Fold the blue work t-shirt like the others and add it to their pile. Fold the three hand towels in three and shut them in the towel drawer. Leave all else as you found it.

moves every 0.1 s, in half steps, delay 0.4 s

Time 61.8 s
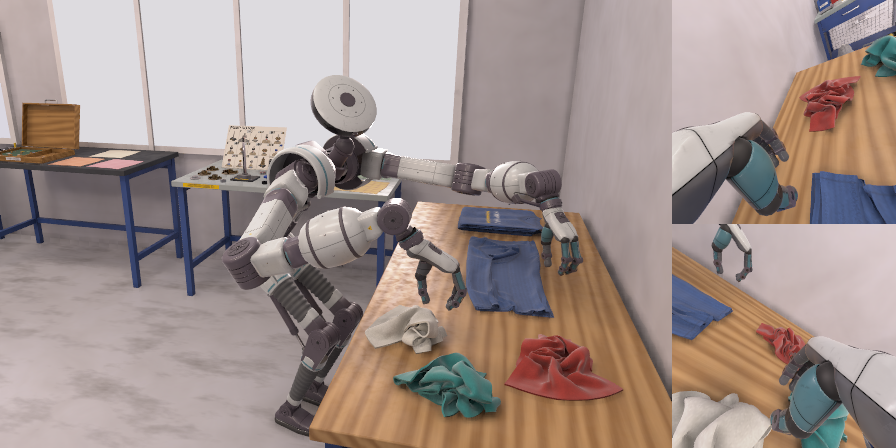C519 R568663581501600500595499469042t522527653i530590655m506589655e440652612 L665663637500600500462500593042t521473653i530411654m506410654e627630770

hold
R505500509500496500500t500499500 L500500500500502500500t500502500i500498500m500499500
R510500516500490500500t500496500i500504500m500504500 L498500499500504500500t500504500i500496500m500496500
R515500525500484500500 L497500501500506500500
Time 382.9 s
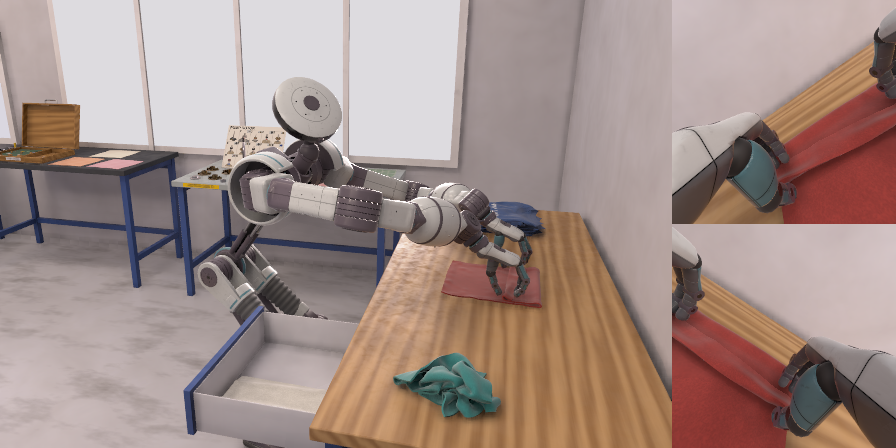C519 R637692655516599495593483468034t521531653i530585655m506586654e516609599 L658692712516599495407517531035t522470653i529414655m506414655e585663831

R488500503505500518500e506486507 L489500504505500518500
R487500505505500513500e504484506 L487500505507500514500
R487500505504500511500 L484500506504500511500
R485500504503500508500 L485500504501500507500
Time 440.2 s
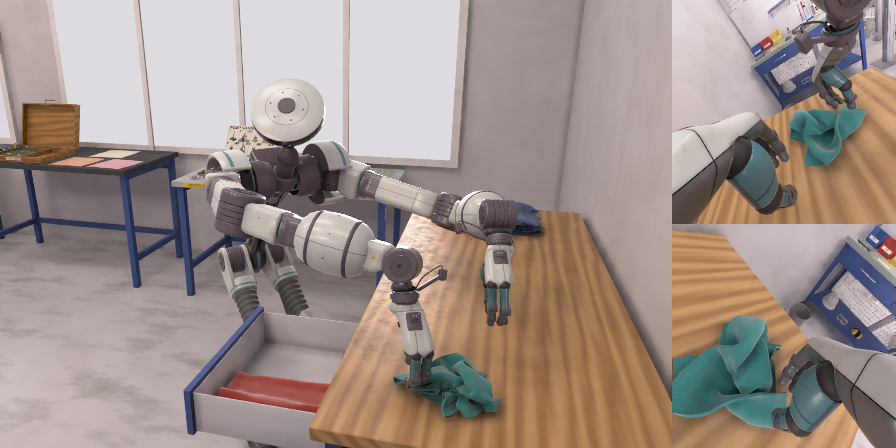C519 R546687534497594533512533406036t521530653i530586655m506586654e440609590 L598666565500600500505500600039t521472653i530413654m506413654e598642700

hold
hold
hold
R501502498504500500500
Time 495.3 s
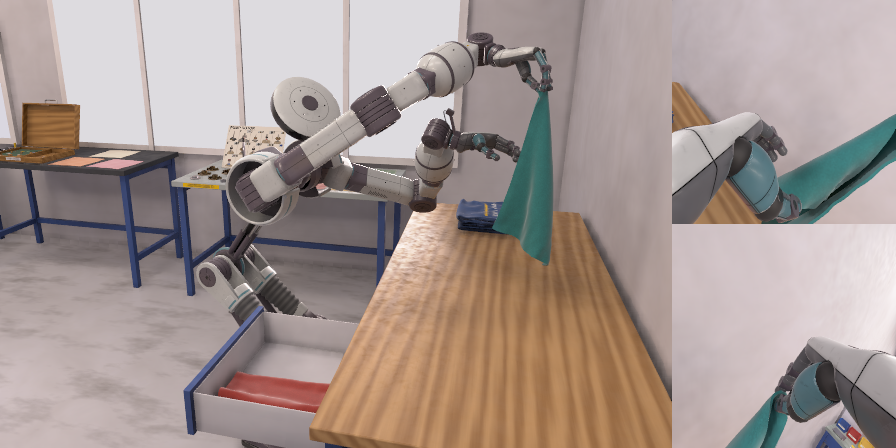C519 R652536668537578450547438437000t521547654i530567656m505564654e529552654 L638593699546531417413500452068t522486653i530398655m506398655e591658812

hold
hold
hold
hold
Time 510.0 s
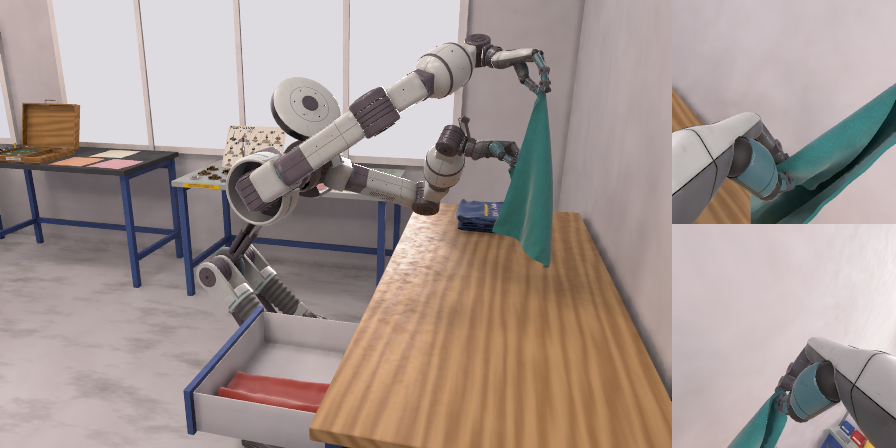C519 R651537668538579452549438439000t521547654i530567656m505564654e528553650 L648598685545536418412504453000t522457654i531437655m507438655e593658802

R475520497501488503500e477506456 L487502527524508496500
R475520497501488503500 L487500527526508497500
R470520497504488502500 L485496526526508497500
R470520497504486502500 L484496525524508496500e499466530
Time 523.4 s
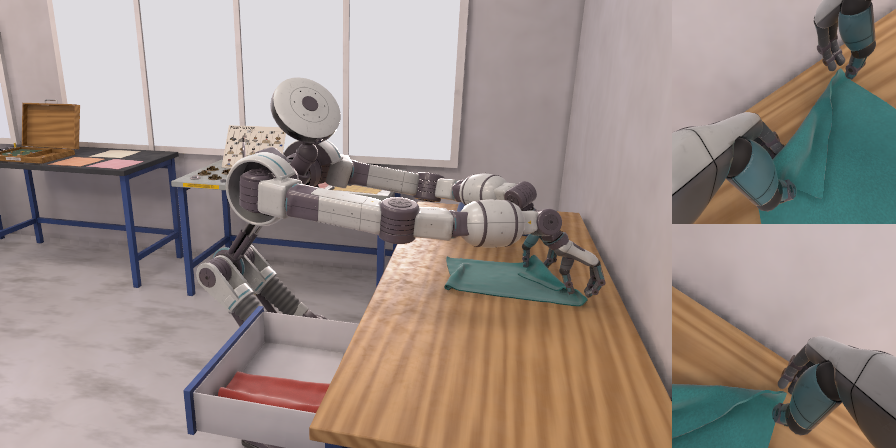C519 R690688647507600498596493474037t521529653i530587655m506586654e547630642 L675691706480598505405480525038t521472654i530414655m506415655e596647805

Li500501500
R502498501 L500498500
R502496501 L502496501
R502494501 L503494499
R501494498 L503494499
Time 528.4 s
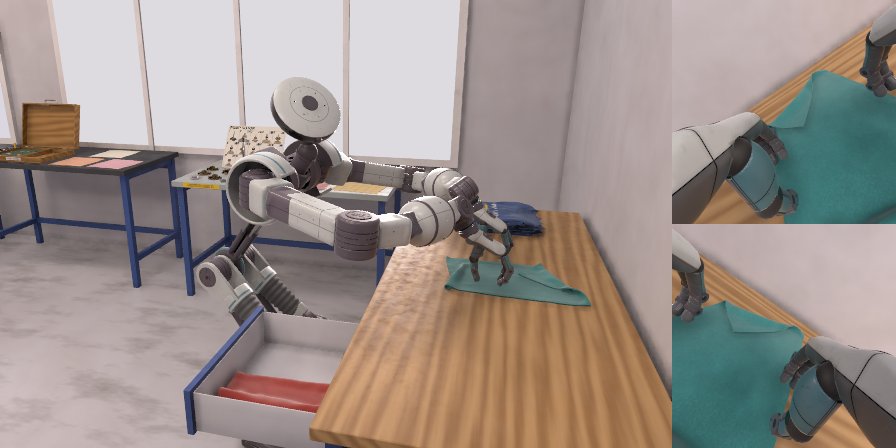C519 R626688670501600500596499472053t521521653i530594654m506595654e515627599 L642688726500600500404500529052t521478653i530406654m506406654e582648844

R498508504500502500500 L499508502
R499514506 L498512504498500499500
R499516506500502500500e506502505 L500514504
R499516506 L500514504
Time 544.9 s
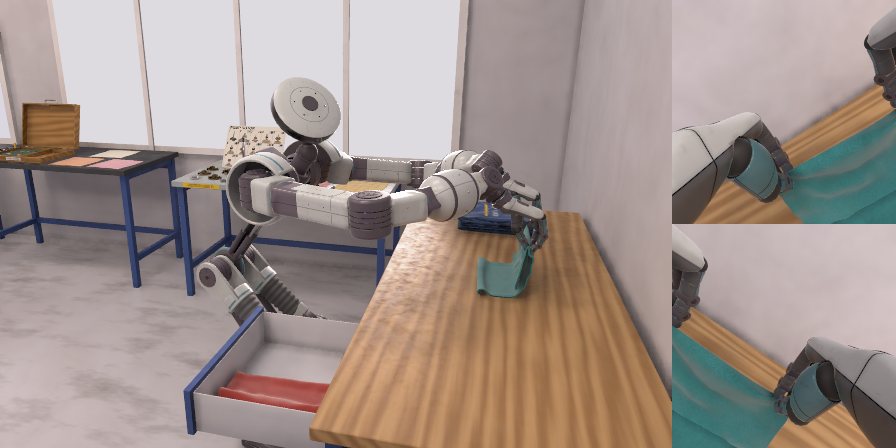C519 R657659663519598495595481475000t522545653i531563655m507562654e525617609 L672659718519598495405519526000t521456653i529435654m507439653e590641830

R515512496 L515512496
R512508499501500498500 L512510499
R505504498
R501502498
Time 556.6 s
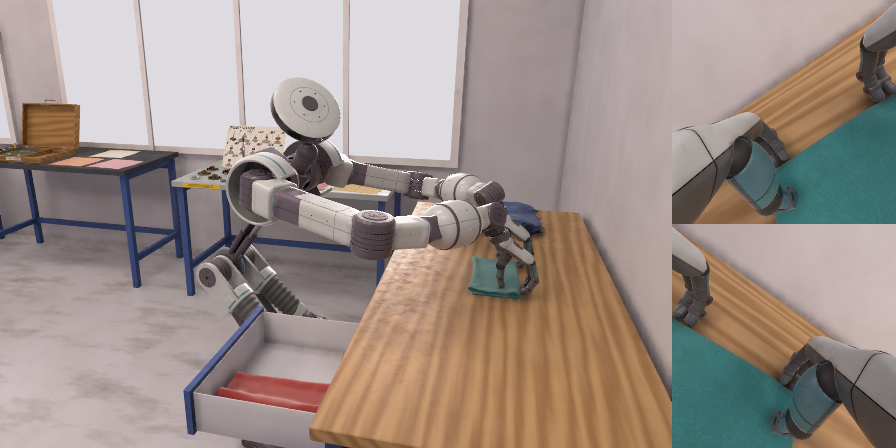C519 R645693667491600503596509474047t521524654i530591654m506592655e526630610 L659694720491600503404491526046t521475653i530408655m506409654e588651830

L500508500
R500504500
R500506500 L500506500
R500506500 L500508500t501501500
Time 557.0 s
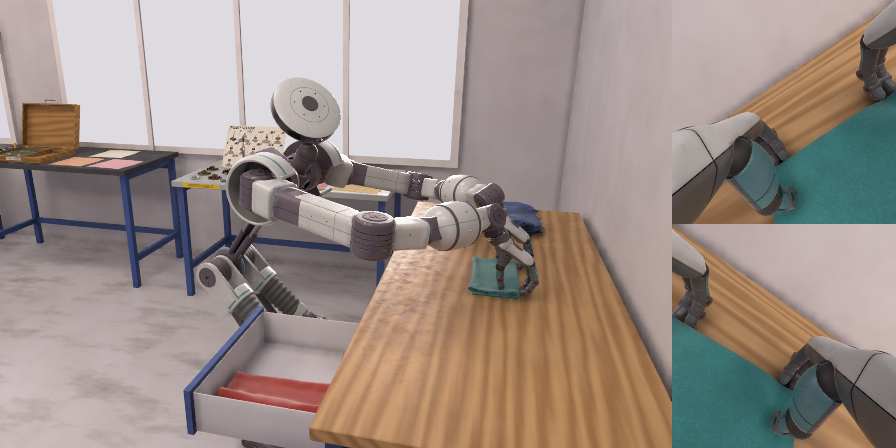C519 R645694666491600503596509474047t521525654i530591654m506592655e526631610 L659695720491600503404491526046t521475653i530408655m506409654e588652830

R500506500 Li500501500
R500506500
R500506500 Lt501501500
R500506500t501500499i500500499 L500510500
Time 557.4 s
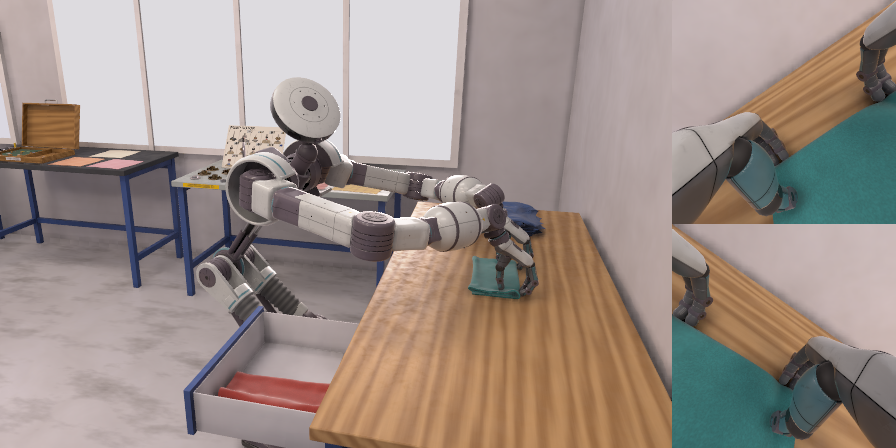C519 R645695667491600503596509474046t521525653i530591655m506592655e526631610 L659695720491600502404491526046t521475653i530409655m506409654e588652830

L500510500501500503500t501501500
R500508500t501499500
Rt501499500
hold
Rt501501500m500499499 Lt501501501
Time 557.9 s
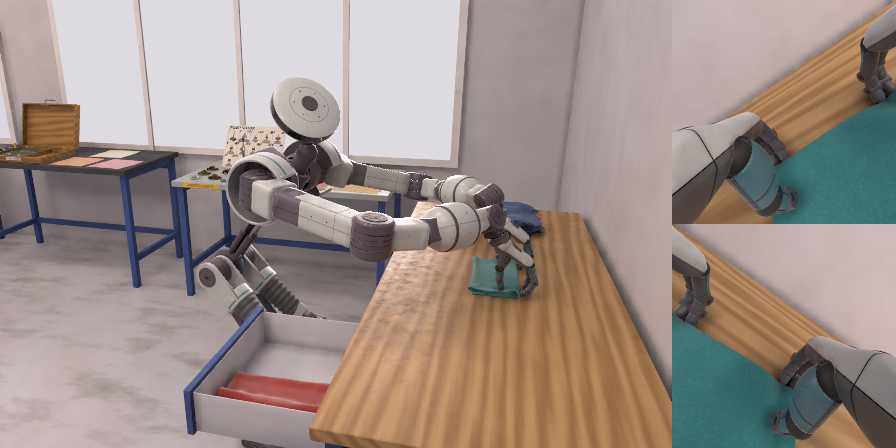C519 R644695667491600503596509474046t521525653i530591654m506592655e526632610 L659695720491600502404491526046t521475653i530409655m506409654e588652830

Rt501505500i500498500m500498499
Rt501508500i500496500m500497500
Rm500498500
Ri500497500m500498500 Lt501502500
Rm500498500
Rt500501500
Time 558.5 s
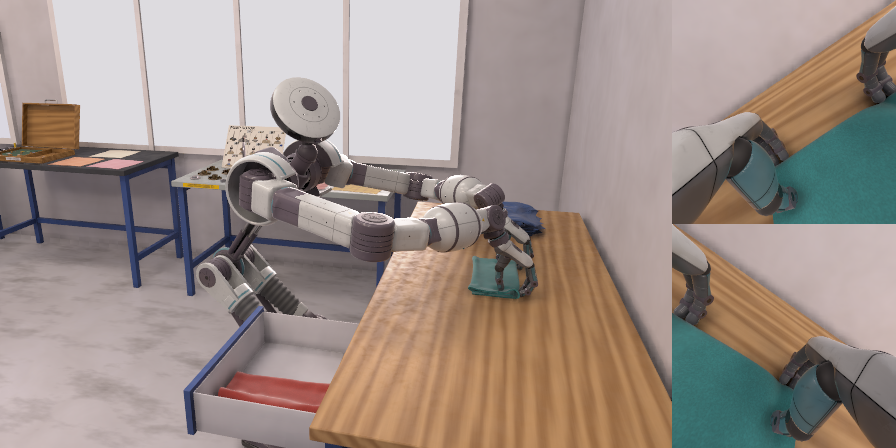C519 R644695667491600503596509474042t521527653i530590654m506590654e526632610 L659695720491600502404490526046t521475653i530409655m506409654e588652830

R503508499501502503500
hold
R503508499501500503500t501500500i500501500
hold
R503508499
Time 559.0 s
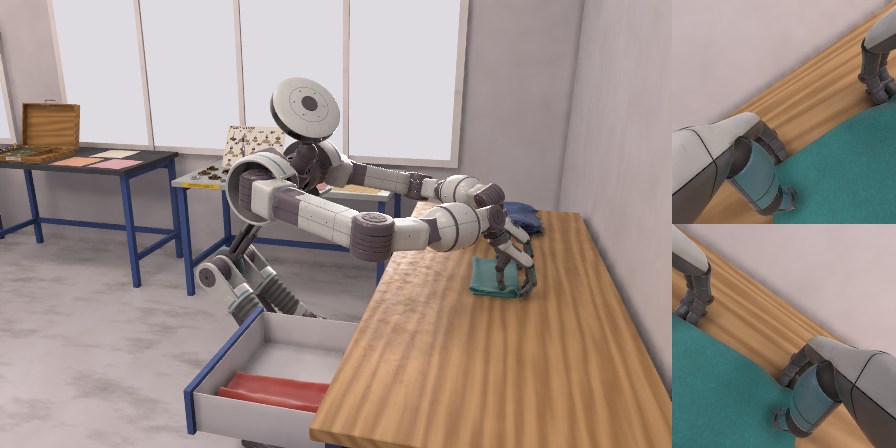C519 R644695667491600503596510474037t521530653i530587654m506587654e526632611 L659695720491600502404490526046t521475653i530409655m506409654e588652830

hold
hold
Rt500500501i500502501
Lt502502500
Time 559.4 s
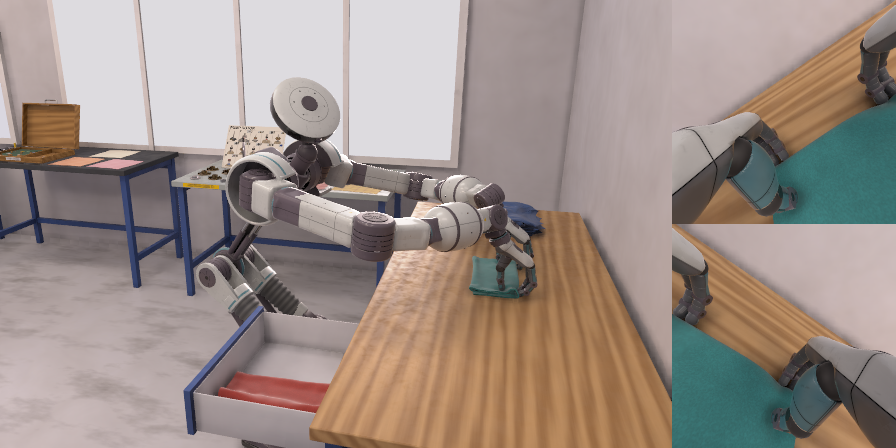C519 R644695667489599504596512474038t521529653i530587654m506587654e527632611 L659695720491600502404490526046t521475653i530409655m506409654e588652830

hold
R500510500499500502500t500501500i500501501
Rm500499500 Li501501500
Lt501501501
hold
Ri500500499m500499501 Li500501500
Rt500504499i500498499m500498500 Lt500499500i500502500m500502500
R503508499t501514497i500492499m500495499 L500508500t499495500i499505500m500505500
Rt502526493i500484497m500491497
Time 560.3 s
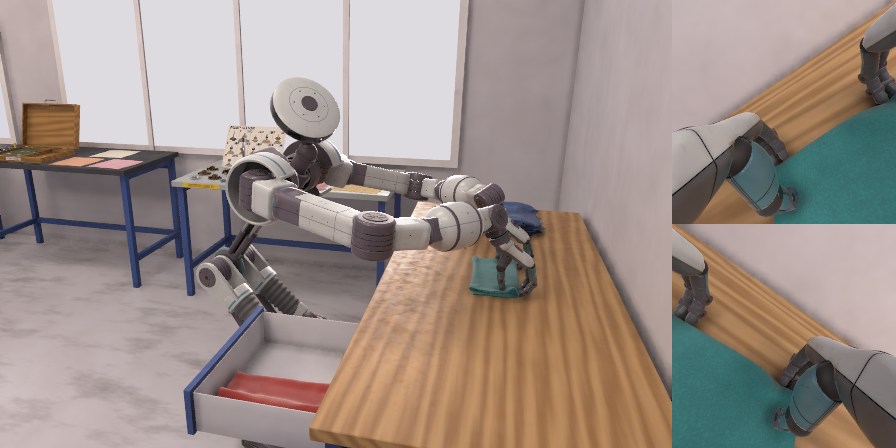C519 R644695667489599503596512474037t521530654i530587654m506586654e527632611 L659695720491600502404490526046t522475654i530409655m506409654e588652830

Rt504533489i499480494m500489496 Lt500494500i500505500m500505500
Rt503527490i499483494m500490497 Lt500494499i500505500m500505500
R502506501i500484495 Lt500493499i500505500m500505500
Rt502521492m501492498 Lt500499500i500505500m500505500
Rt502521492i500483495m501491497 Li500506500m500505500
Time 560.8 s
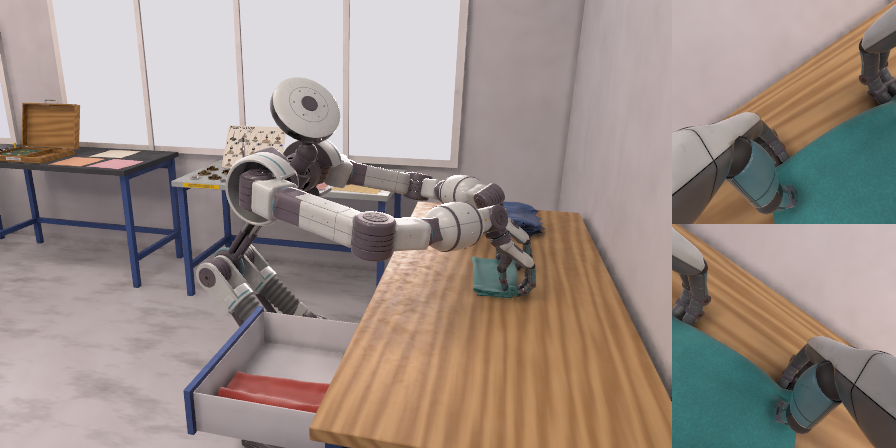C519 R644696667488599503596512474013t523545650i530577653m506579652e527632611 L659695720490599503404490526039t521473654i530413655m506414654e588652830

R502508501t502522492i499482494m501490497 L502510501i500506500m500505500
Rt502523491m500489496 Li500507500m500505500
Ri500481493 L500508500i500507500m500505500
Rt502524491i500480493m501489496 Li500507500m500506500
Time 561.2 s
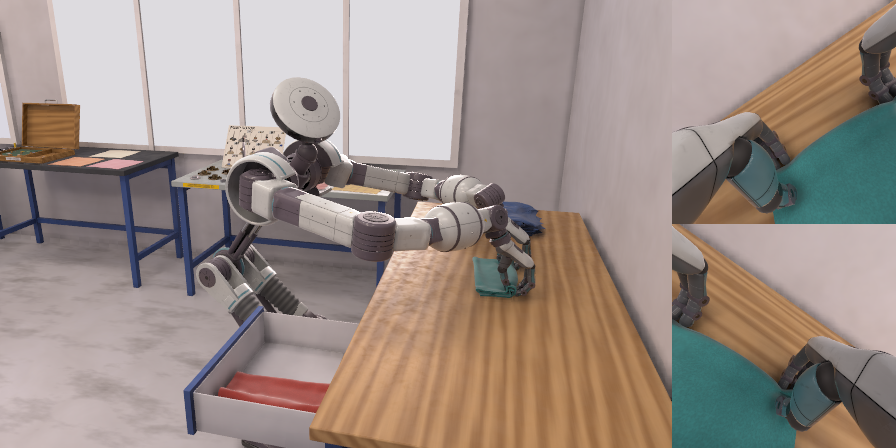C519 R644696667488599503596512474009t523548650i530577653m506577653e527632611 L659695720490599503404490526032t521471654i530419655m506420655e588652829

Rm501489496 Li500508499m500506499
Rt502524490m501489496 Li500508499m500506499
R502508501t502525489i499479492m501488495 L502510501i500507500m500505500
Li500507499m500505500
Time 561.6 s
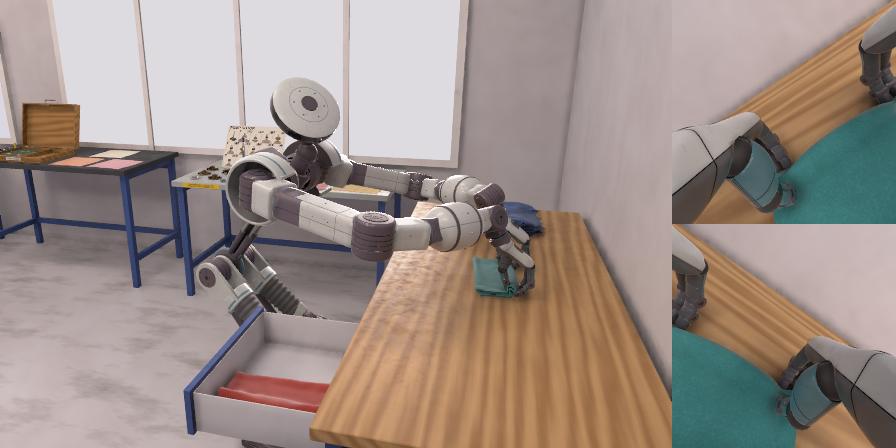C519 R644696667488599503596512474008t524548650i530576654m506576654e527632611 L659695720490599503404490526024t521471654i530427655m506426655e588652829

R502506501 L502508501i500508499m500505500
Rm500488495 Lm500506500
R502508501 Lm500506500
Lt501482497i499509497m500504498
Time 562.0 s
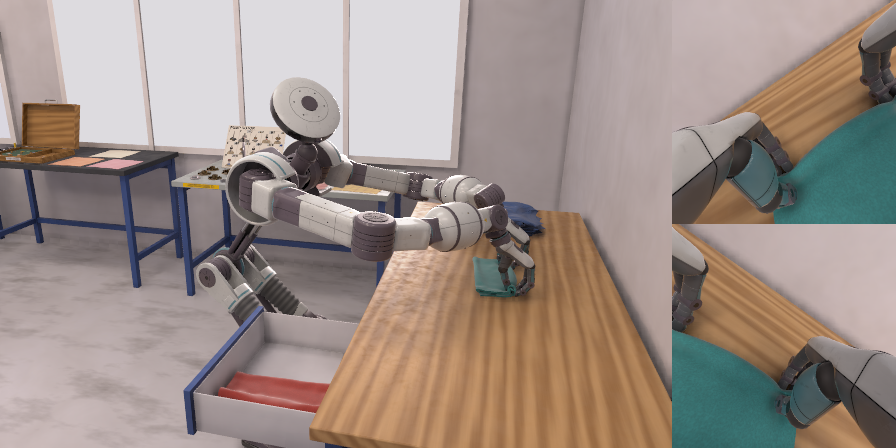C519 R644696667488599503596512474007t524548650i530576654m506576654e527632611 L659695720490599503404490526019t521471654i530432656m506432655e588652829

Lt502468492i498518493m500507495
Lt504458486i498524489m501510493
Lt504462486i500524488m501511494
Lt505462486
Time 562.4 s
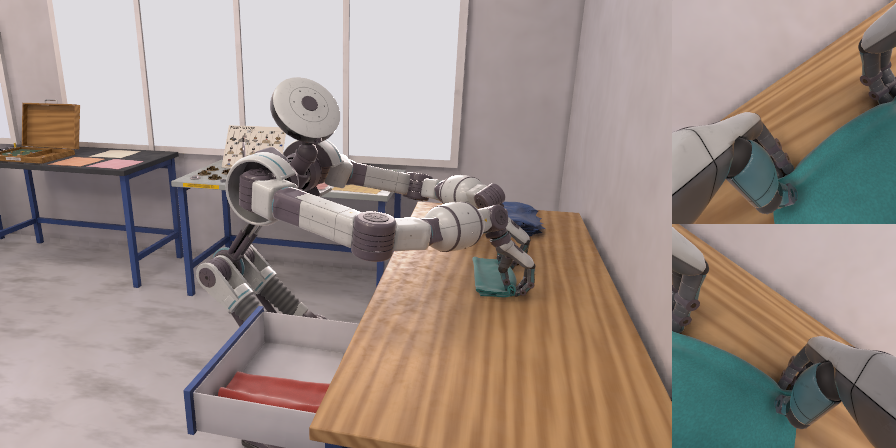C519 R644696667488599503596512474007t524548650i530576654m505575654e527632611 L659695720490599503404490526013t521471654i530438655m506438655e588652829

Lm501511495
Lt504462486i499523489m501511495
Lm501512494
Lt504462486m501512494
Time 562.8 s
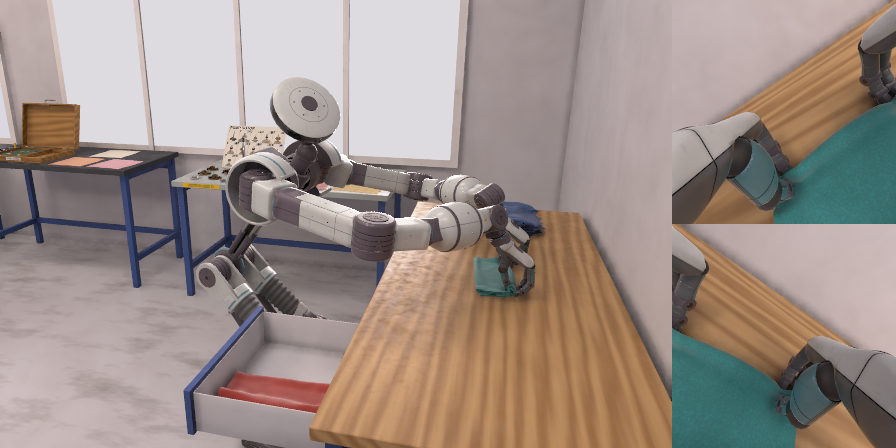C519 R644696667488599503596512474007t524548650i530576654m505575654e527632611 L659695720490599503404490526005t521465653i529440654m506439653e588652829

Lt504461486
hold
L502508501
hold
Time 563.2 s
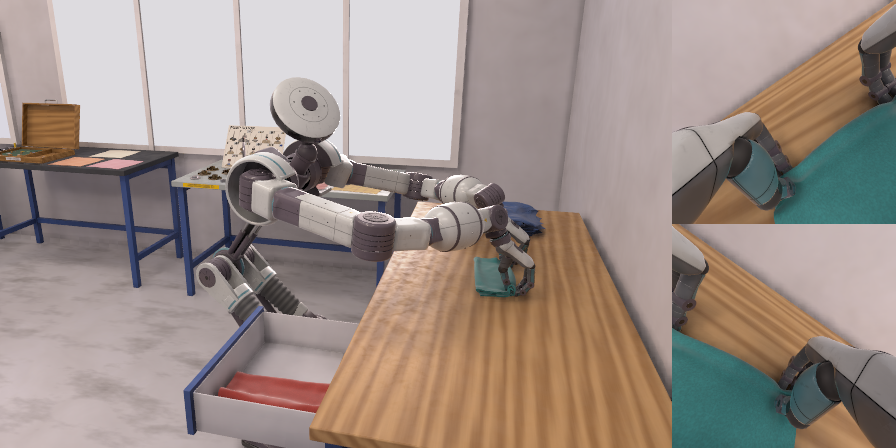C519 R644696667488599503596512474007t524548650i530576654m505575654e527632611 L659695720490599503404490526004t522465653i529440654m507440654e588652829

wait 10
R500498500501500498500 L502502501
R500488500 L502492501499500497500
R500474500499500497500i499478492 L499478502
R497462501498500495500 L498464504500500496500
R493450501499500493500e491474487 L495452502500500496500
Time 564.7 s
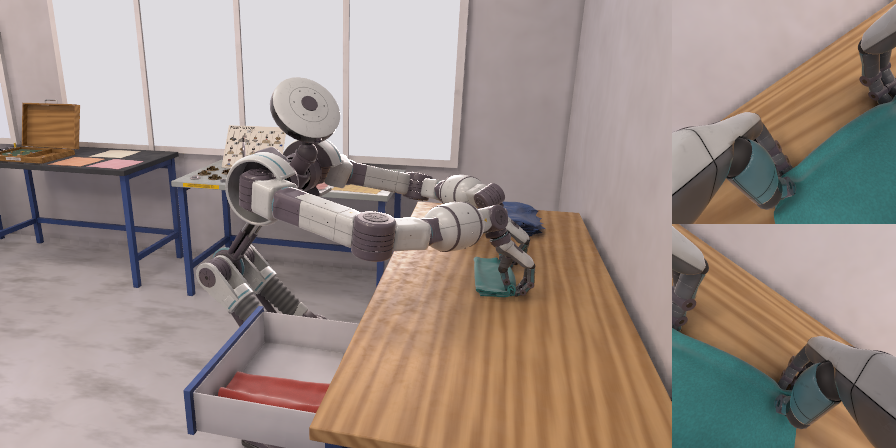C519 R644695667488599503596512474007t524549650i530576654m505575654e527632611 L659695720490599503404490526004t522464653i529440654m509439654e588652829

R490444502498500495500t501526489m501488495e492470489 L490446502500500496500
R488442501498500495500e492472489 L488444501498500495500
R484446501498500495500e487472485 L484446501
R476446500i499477491 L478448501499500497500
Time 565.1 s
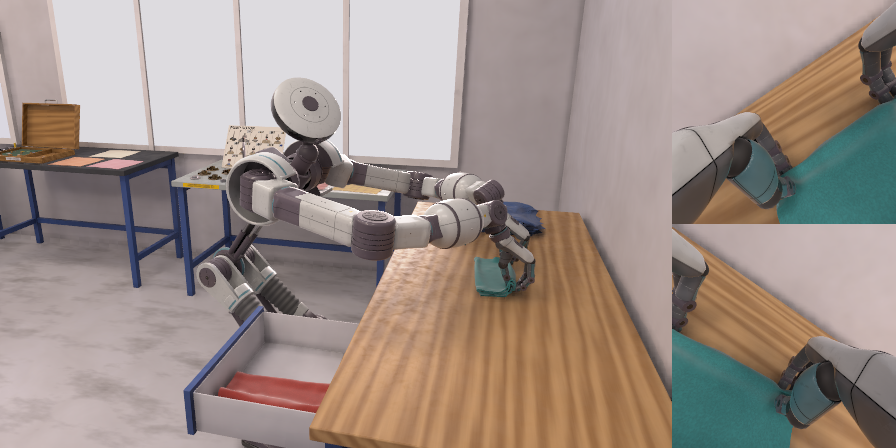C519 R644689667491600503596509474007t524548650i530576654m505575654e525628609 L659689721492600502404492526004t522464653i529440654m509439654e588650830

R470444499499500497500 L470444499
R465446499499500497500 L463446498499502497500
R461448497499500497500 L461448499500500496500e500476513
R459452498499500497500e475472477 L459454498500500496500
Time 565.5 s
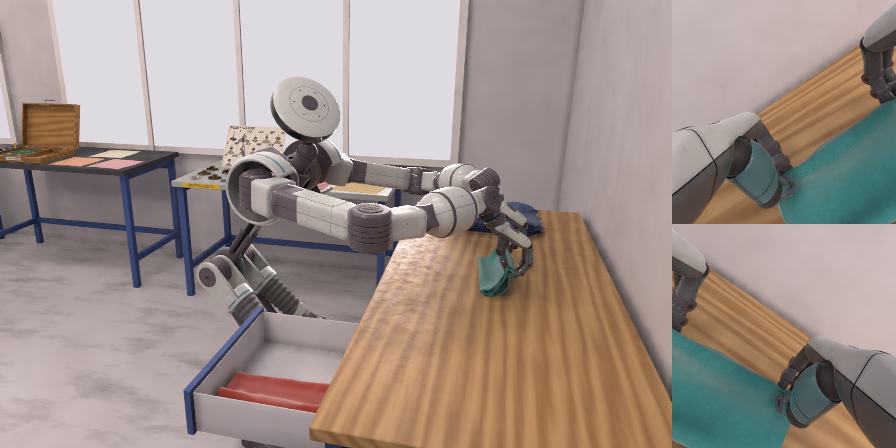C519 R641677667496600501596505474006t524549650i530576654m505575655e523622606 L655677721496600501403496526004t522464653i529440654m509439655e588646832

R457458498499500497500e472474476 L456456499
R458460500 L456462499500500500500
R456468499500500500500 L458468500500500500500
R455470501500500500500 L455470501
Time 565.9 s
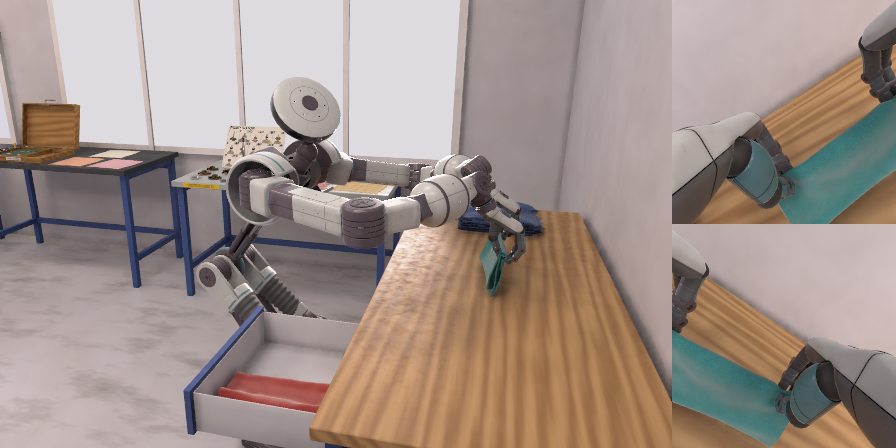C519 R633665667498600501597502474006t524549650i529576654m505575655e517617601 L647666721499600500403499526004t522463653i529440654m509439655e588641835

R453470500 L453470502500500500500
R451472501e474480481 L450470503
R448474502 L448474502
R446476503 L446478503
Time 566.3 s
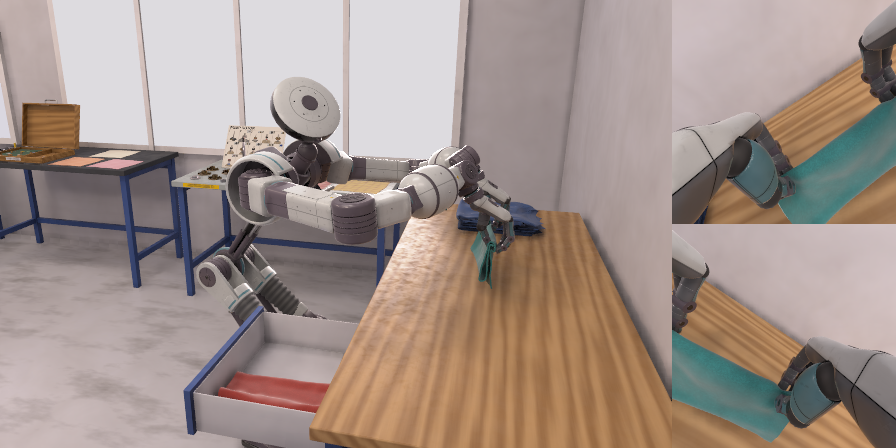C519 R623657667500600500597500474006t524549650i528576654m505575655e511614596 L638658721501600500403501526004t522463653i529440654m509439655e588639836

R444478502 L445478505
R447482504 L447482504e499486506
R453486502 L452486504
R461490504 L461490504
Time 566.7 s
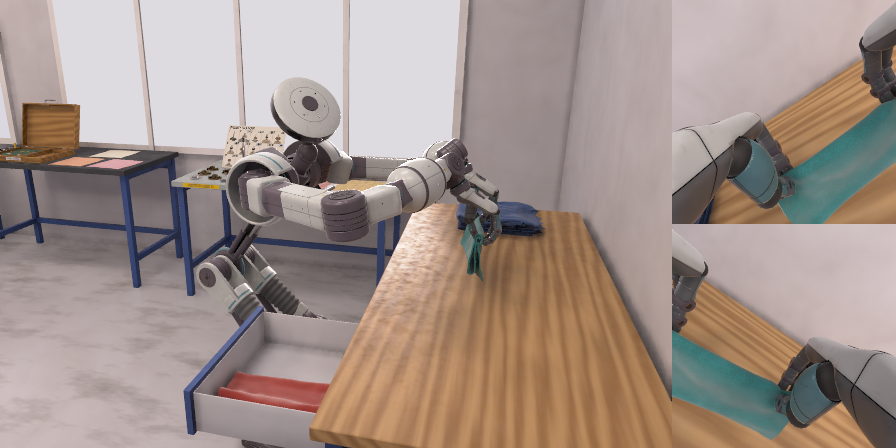C519 R614652668501600500597499474006t524549650i528576654m505575655e506611593 L628652721501600500403501526004t522463653i529440654m509439655e588638837

R468494503e481488489 L468494503
R475496502e487490494 L475498502
R482498500 L482498500
R491500500 L491500500
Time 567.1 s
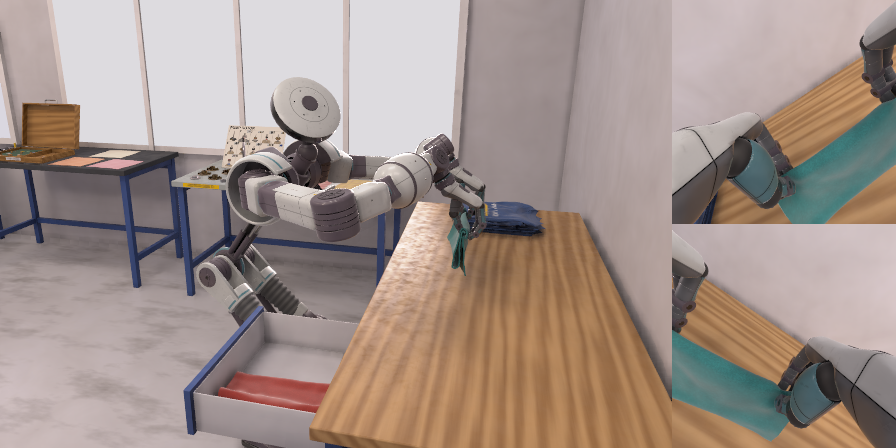C519 R601647668501600500597499474006t524549650i528576654m505575655e499609588 L615648722501600500403501526004t522463653i529440654m509439655e588635838

L497500501
hold
hold
L500500500
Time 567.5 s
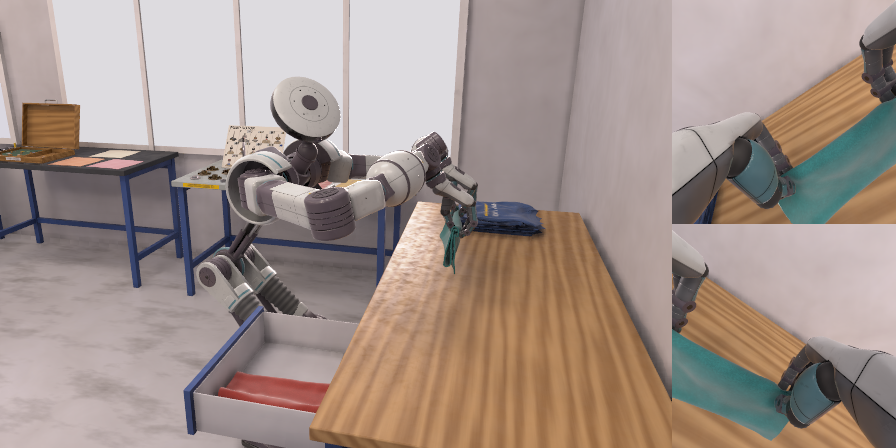C519 R596647669500600500597500474006t524549650i528576654m505575655e497608587 L610647723501600500403501526004t522463653i529440654m509439655e588635838

hold
hold
R500500500
hold
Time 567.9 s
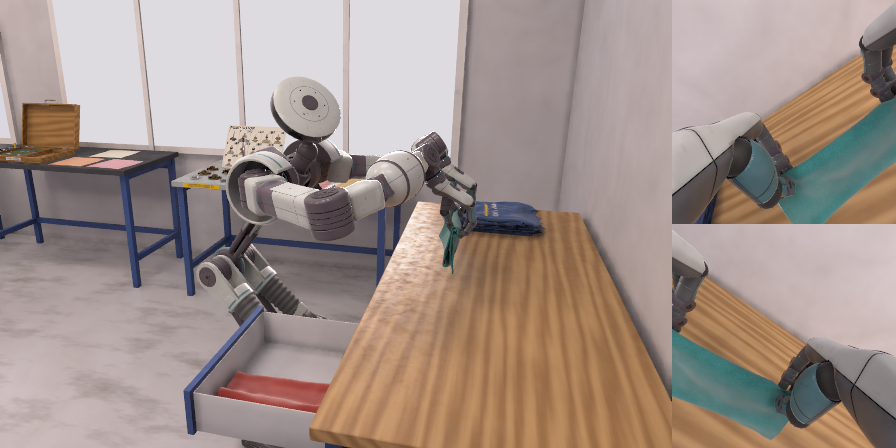C519 R596647669500600500597500474006t524549650i528576654m505575655e497608587 L610647723501600500403501526004t522463653i529440654m509439655e588635838

hold
hold
hold
hold
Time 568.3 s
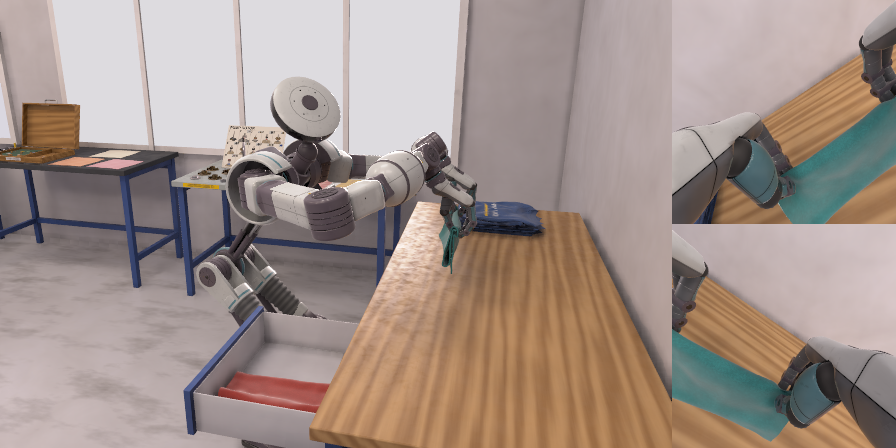C519 R596647669500600500597500474006t524549650i528576654m505575655e497608587 L610647723501600500403501526004t522463653i529440654m509439655e588635838

hold
hold
hold
hold
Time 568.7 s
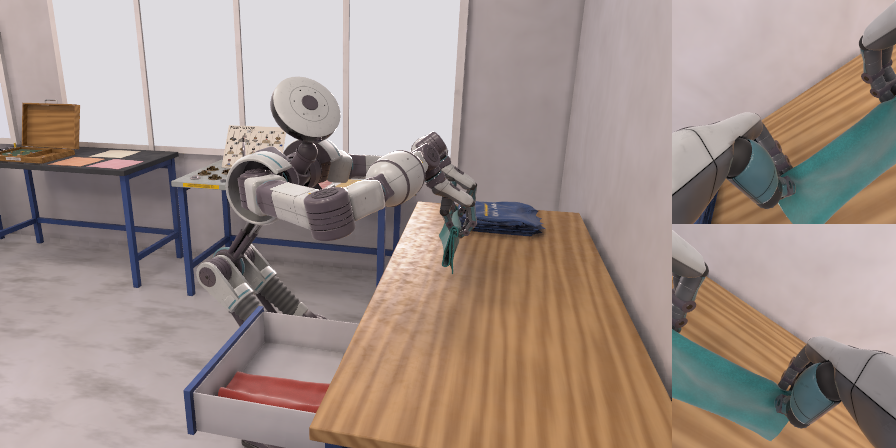C519 R596647669500600500597500474006t524549650i528576654m505575655e497608587 L610647723501600500403501526004t522463653i529440654m509439655e588635838

B500500497
B500500490
B500501480
B500501471
